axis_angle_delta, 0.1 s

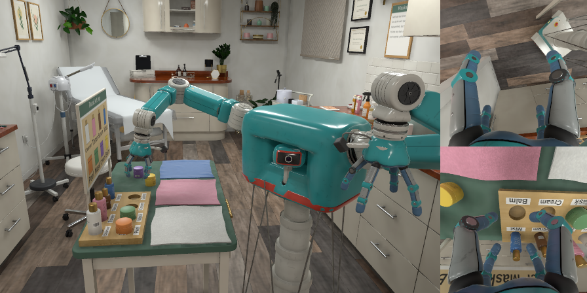R 447 -434 940, 14 -8 -99, 97 22 12, 72, tips 0 -42 123, 42 0 123, 0 43 123, -42 0 123. L 373 443 1136, 0 -1 -100, 0 -100 1, 126, tips 0 73 123, 73 0 123, 0 -73 123, -73 0 123. Base. Camera 1033 704 1426, -64 -72 -29, -75 66 2

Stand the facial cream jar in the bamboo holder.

right position: -2.4 -4.0 0.1; rotation: 0.00 0.28 -0.96 2.0; gripper: 7.2; thumb: 0.0 0.0 0.0; index: 0.0 0.0 0.0; middle: 0.0 0.0 0.0; ring: 0.0 0.0 0.0
left position: 0.0 0.0 0.0
base: 0.0 0.0 0.0
